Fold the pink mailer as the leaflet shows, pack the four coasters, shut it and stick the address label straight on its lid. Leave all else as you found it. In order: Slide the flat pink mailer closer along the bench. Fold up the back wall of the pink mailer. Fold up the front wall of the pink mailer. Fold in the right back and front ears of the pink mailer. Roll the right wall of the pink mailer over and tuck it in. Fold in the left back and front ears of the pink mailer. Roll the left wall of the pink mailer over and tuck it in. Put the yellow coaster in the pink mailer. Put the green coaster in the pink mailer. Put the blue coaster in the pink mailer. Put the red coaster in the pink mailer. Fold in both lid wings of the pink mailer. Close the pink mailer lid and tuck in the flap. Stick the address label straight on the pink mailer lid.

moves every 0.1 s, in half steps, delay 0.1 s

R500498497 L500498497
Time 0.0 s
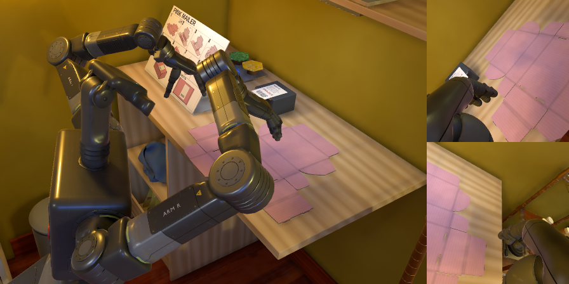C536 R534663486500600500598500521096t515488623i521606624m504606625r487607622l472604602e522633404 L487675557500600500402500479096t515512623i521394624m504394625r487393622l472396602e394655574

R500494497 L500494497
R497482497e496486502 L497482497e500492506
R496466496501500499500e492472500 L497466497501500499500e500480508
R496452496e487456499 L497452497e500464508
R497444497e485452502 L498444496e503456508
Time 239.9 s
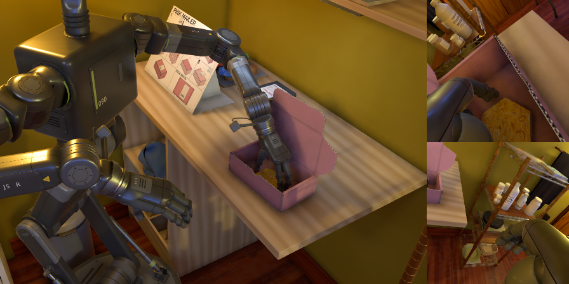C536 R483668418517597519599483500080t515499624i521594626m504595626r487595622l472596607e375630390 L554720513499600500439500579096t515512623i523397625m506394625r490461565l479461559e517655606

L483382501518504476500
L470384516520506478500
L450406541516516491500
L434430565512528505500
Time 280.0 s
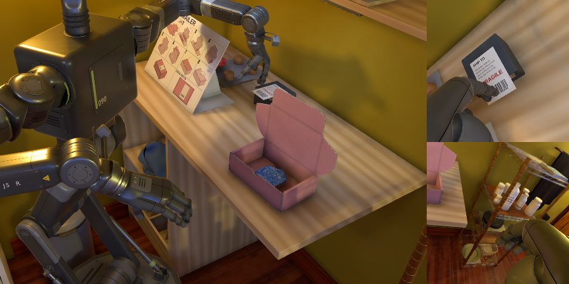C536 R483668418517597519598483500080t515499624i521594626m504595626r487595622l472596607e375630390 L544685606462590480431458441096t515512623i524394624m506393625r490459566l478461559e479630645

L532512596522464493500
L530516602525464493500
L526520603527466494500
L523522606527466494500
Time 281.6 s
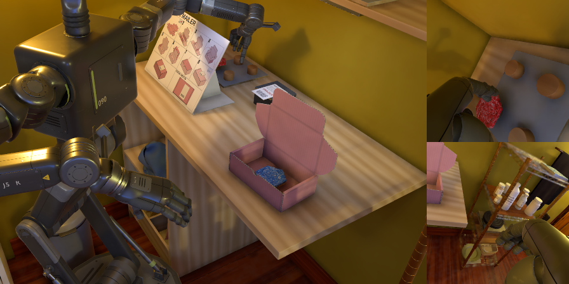C536 R483667418517597519598483500080t515499624i521594626m504595626r487595622l472596607e375630390 L534695679479598494517497401096t515512623i524394624m506393625r490459566l478461559e472630648

L415498580503458503500
L415496580503458503500
L434496565503466503500
L462496536
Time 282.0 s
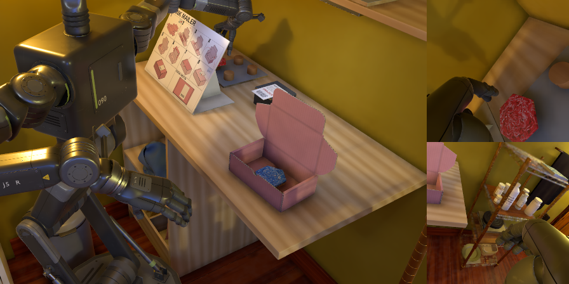C536 R483667419517597519598483500080t515499624i521594626m504595626r487595622l472596607e375629390 L518695695480597489543499410096t515512623i524394624m506393625r490459566l478461559e467628649

L491496508501494501500
hold
hold
L501498499
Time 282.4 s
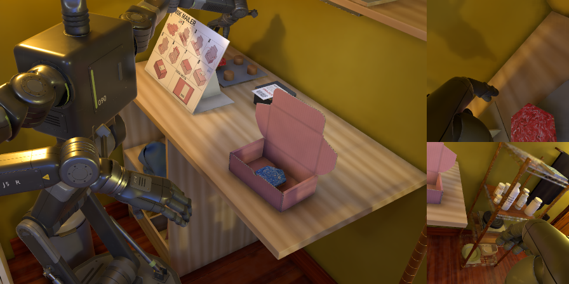C536 R483667418517597519598483500080t515499624i521594626m504595626r487595622l472596607e375629390 L513695700481597488551500414096t515512623i524394624m506393625r490459566l478461559e467628649

hold
L501516499
L504546496
L505566494500498500500
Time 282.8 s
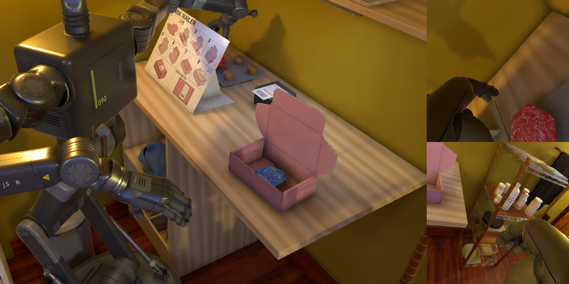C536 R483667419517597519598483500080t515499624i521594626m504595626r487595622l472596607e375629390 L513696700480597488551500414096t515512623i524394624m506393625r490459566l478461559e467628649

L504562496
L503550497
L501544499
L500534497
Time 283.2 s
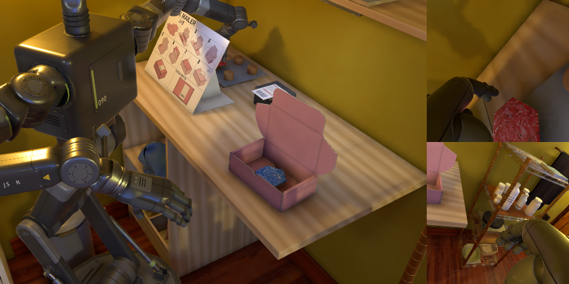C536 R483667418517597519598483500080t515499624i521594626m504595626r487595622l472596607e375629390 L514708699480597488552500415096t515512623i524394624m506393625r490459566l478461559e472630648

hold
hold
hold
Lt500497501i500503501m500503500
Lt500495501i500505501m500505500
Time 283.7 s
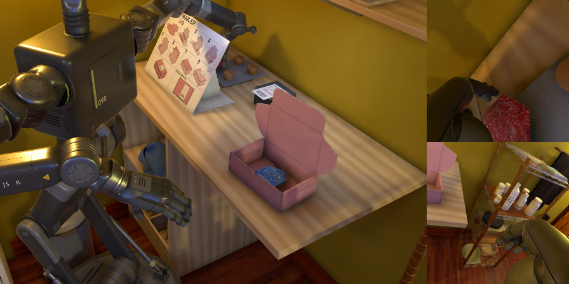C536 R483667419517597519598483500080t515499624i521594626m504595626r487595622l472596607e375629390 L514712699481597488552500415096t515512623i524394624m506393625r490459566l478461559e474631647

Li500505501
Lt500495500i500506500m500505500
Lt500494500i500505500m500505500
Lt500494500i500505500m500505500
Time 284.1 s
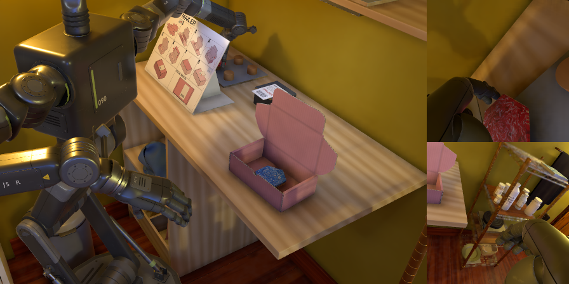C536 R483667419517597519598483500080t515499624i521594626m504595626r487595622l472596607e375629390 L514712699481597488552500415089t515505624i523402625m506400625r490459566l478461559e474631647

Lt500494500i500505500m500505500
L501498499t499500500i501500500m500505500
Lt500496501i500501500m500501500
Lt500489501i500504501m500502500r500500499l500500499
Lt501481501i499508501m500505500r500500497l501500497
Lt501478501i499510501m500509500
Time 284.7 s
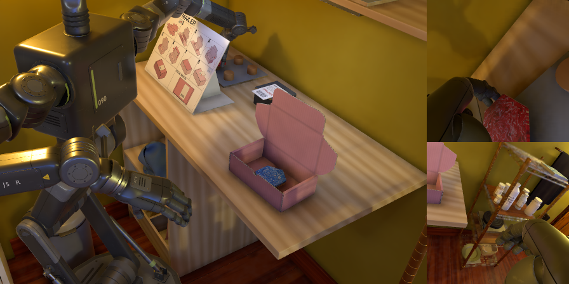C536 R483667419517597519598483500080t515499624i521594626m504595626r487595622l472596607e375629390 L514712699481597488552500415083t515502624i524404625m506404625r490459565l478461559e474631647

Lt501480501i499511501r500500497l501499497
Lr500500497
Ll500500498
Lr500500497l500500498
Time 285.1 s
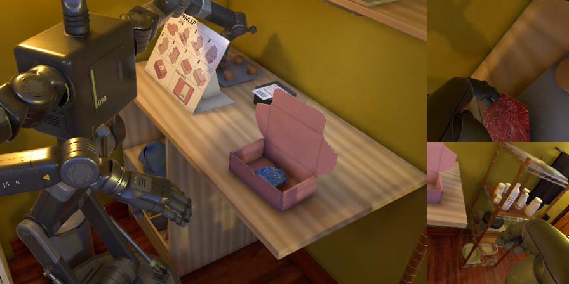C536 R483667418517597519598483500080t515499624i521594626m504595626r487595622l472596607e375629390 L514712699481597488552500415081t515500624i524404625m506404625r490459561l479460555e474631647

hold
Lr500499497l500499498
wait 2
L501460496r499499499l500499499
L505426491500502500500
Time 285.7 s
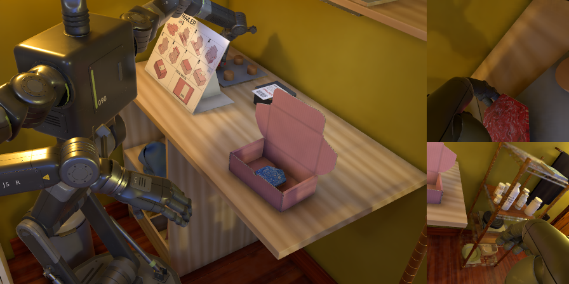C536 R483667419517597519598483500080t515499624i521594626m504595626r487595622l472596607e375629390 L514712699481597488552500415081t515500624i524404625m506404625r490459557l479459552e474631647

L524414473500510500500
L544432451500522500500t500481500r500499499l500500499
L571460426500532500500
L584480414499538501500
